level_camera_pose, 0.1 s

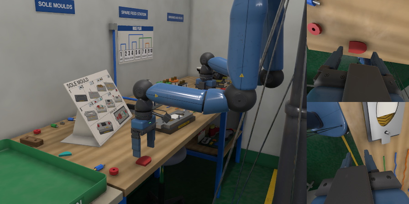R 273 364 1321, 0 100 1, -77 -1 64, 38. L -32 424 880, 1 100 0, 51 0 86, 85. Base. Camera 477, 0 27 96, 100 -1 0
R568591580500600501423499564038 L492606470501600500551500586085 B500500500

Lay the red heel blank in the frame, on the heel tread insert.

L492609470500600500551500586085
